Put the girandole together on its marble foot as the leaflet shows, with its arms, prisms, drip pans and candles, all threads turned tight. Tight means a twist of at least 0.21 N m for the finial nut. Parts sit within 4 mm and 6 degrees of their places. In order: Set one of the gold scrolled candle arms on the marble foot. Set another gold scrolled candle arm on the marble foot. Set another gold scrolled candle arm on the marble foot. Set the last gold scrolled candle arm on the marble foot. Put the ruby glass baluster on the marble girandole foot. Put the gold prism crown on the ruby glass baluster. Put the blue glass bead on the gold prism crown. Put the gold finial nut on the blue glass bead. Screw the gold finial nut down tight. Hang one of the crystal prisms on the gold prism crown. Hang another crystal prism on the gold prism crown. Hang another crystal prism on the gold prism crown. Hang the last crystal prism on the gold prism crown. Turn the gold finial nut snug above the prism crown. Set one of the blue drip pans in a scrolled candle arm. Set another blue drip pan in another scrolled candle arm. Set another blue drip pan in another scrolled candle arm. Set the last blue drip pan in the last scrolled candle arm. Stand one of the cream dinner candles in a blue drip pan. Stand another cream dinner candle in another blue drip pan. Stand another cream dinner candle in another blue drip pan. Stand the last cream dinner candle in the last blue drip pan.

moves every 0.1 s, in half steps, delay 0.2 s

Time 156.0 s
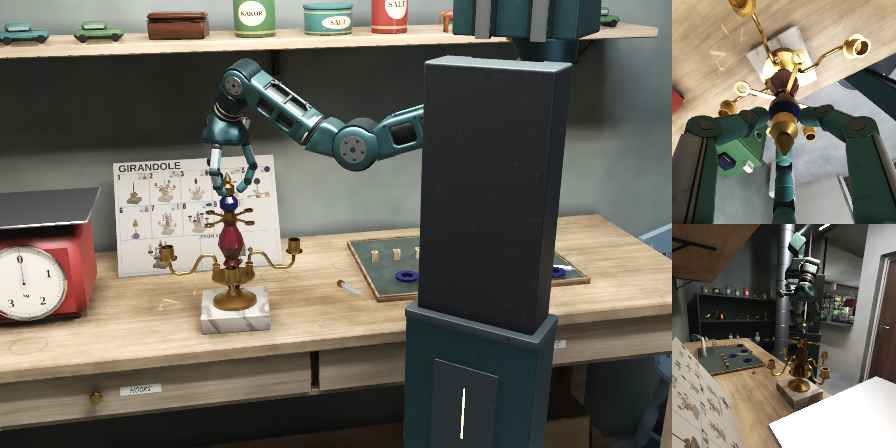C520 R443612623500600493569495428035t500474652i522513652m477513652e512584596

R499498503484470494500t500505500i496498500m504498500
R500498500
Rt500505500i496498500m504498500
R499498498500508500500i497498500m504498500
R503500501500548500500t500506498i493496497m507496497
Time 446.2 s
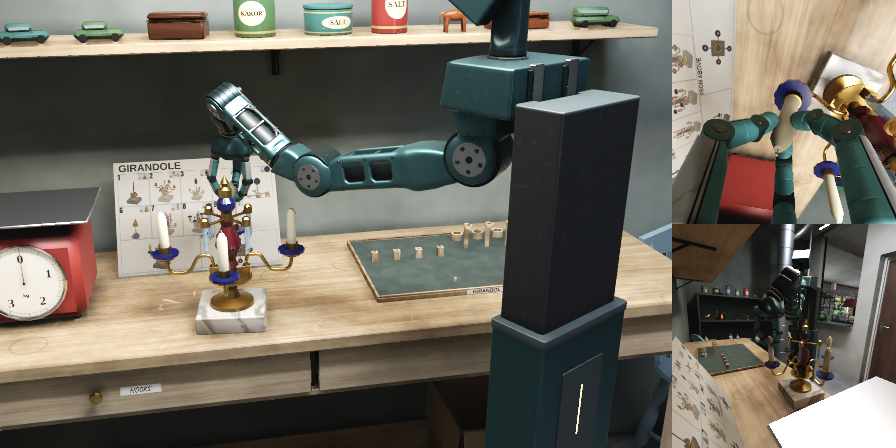C520 R439628659493600502489501401015t500485652i514508652m486508652e492602612

R501512497i483492490
R501510497499500498500i483492490
R501510497i483492490
R501506497502500499500i483492490
R501502494506500501500i483492490
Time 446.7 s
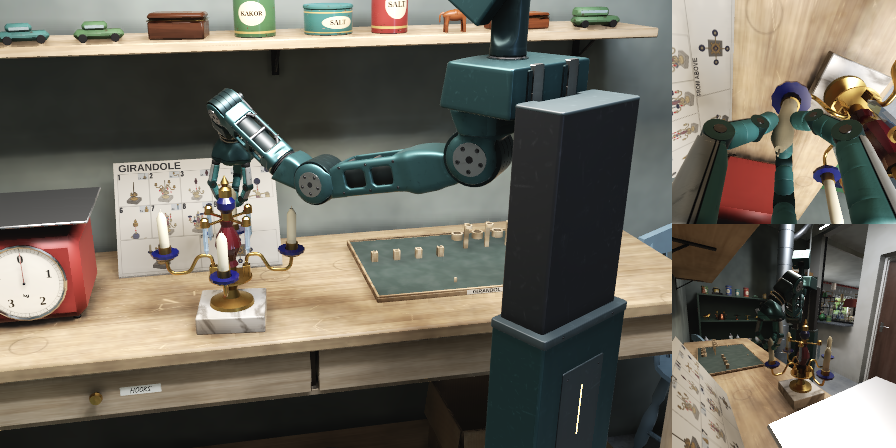C520 R440631658492600503489502401015t500485652i514508652m486508652e493606611

R501500494506500501500i483492490
Ri483492490
Ri483492490
Ri483492490
Ri484492491
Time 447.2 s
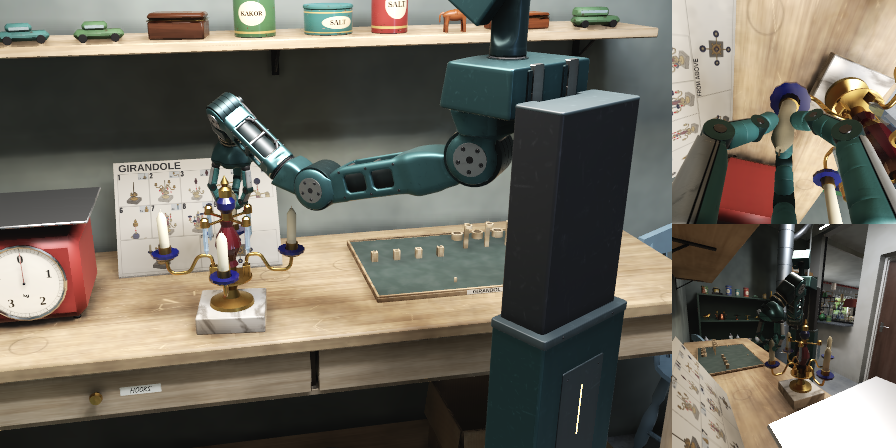C520 R440632657492600506489505401015t500485652i514508652m486508652e493608610

Rt500505498i492496496m508495496
Rt500499500i500500501m500500501
Ri501500500m499500500
Rt500499500i501501500m499501500
Rt500498500i501501499m499501499
Rt500497499i503501499m498501499
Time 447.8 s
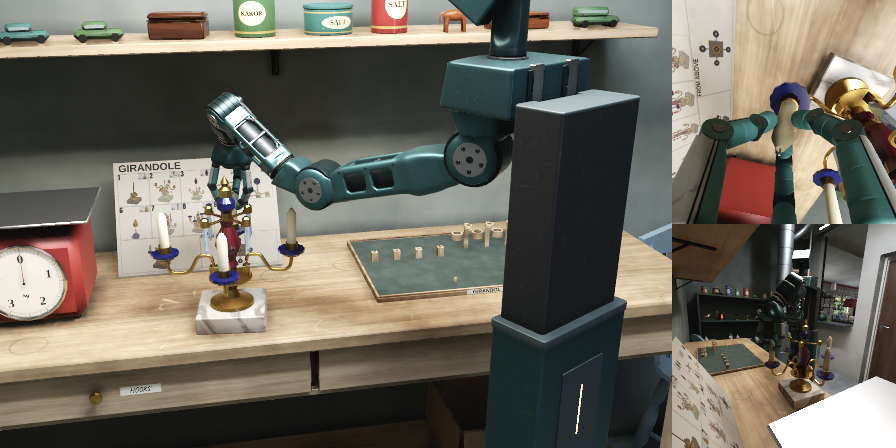C520 R440632657492600505489505401018t500483652i515509653m484509653e493608610

Rt500494500i504503500m495503500
Ri504502500m496502500
hold
hold
R500486500
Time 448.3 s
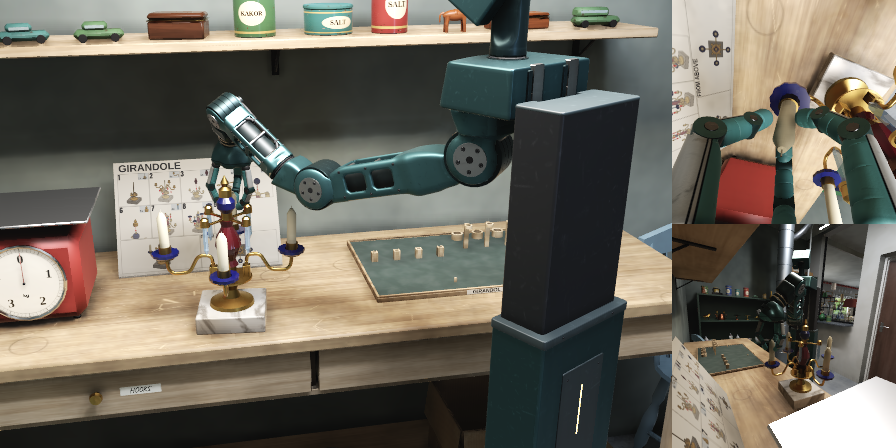C520 R440632657492600505489504401029t500477652i520511653m480512653e493608610

R502466499
R502444499t500494500i505503500m495503500
R503430498501500502500t500488500i510506500m490506500
R518428517503506505500t500487500i512507500m488507500
R541434550507512510500t500491500
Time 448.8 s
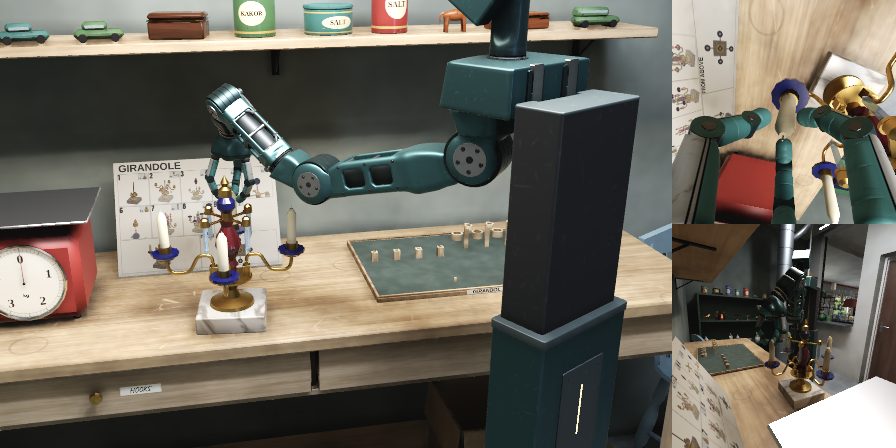C520 R440625657492600505489504401033t500475652i521512652m479512652e492604610

R564460577510518515500
R579492589512522518500
R589518589512524518500
R595528583513524520500
R600532573515524519500
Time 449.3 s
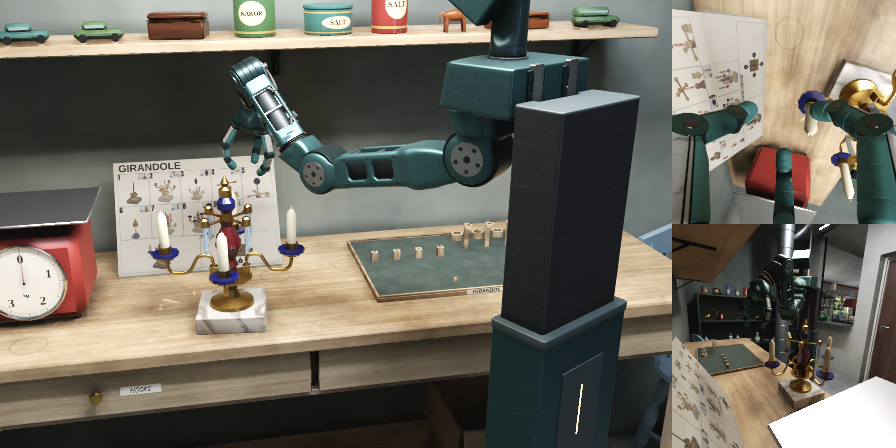C520 R452613671483598514476510403060t500462653i533519653m467519653e497604619

R606534561516524516500
R612532552516522513500
R614530544516522513500
R609526533516522513500
R598522521515518512500
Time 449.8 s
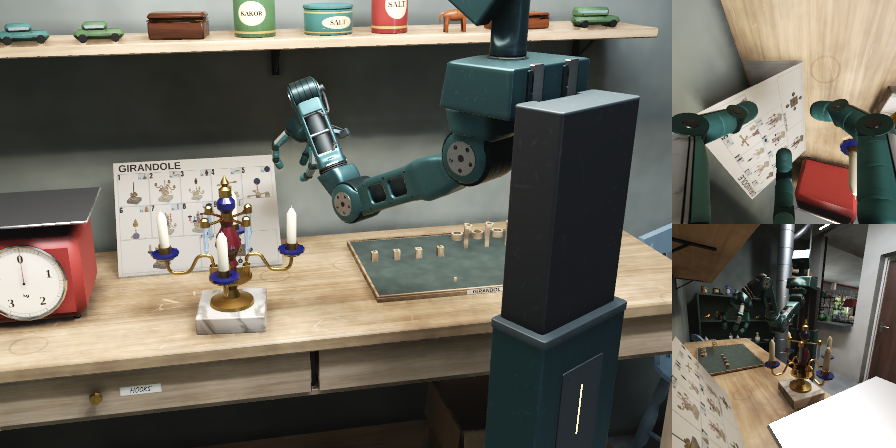C520 R479620690472591532454516413060t500462653i533519653m467519653e514623627

R577516511512514507500
R557510505508510504500
R533506502504508502500
hold
hold
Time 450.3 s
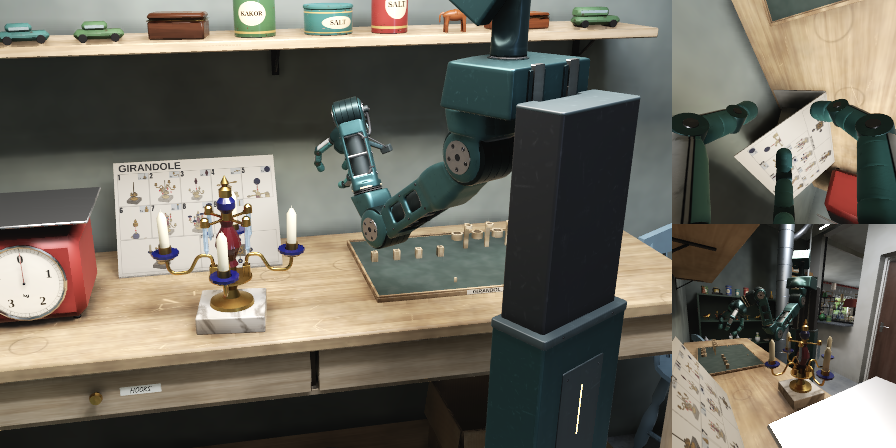C520 R502625695470583547440521423060t500462653i533519653m467519653e528637626

R498500501500500500500
hold
hold
hold
hold
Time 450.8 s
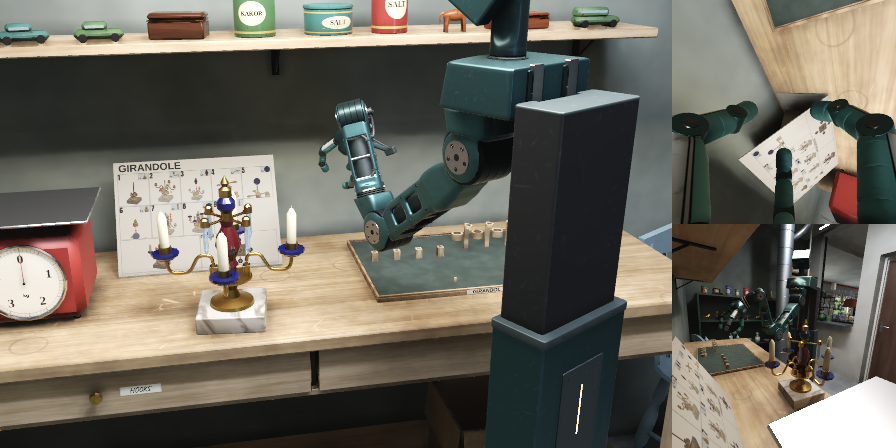C520 R503626695470583548438521424060t500462653i533519653m467519653e529638626

hold
hold
hold
hold
hold
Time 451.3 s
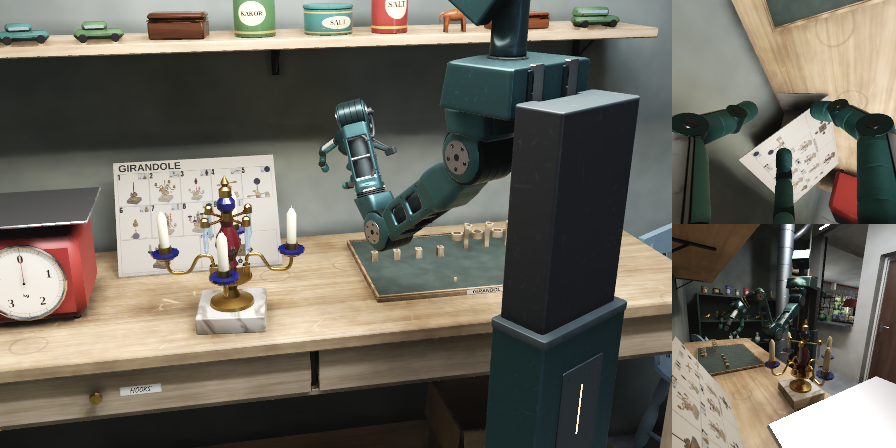C520 R503626696470583548438521424060t500462653i533519653m467519653e529638626

done
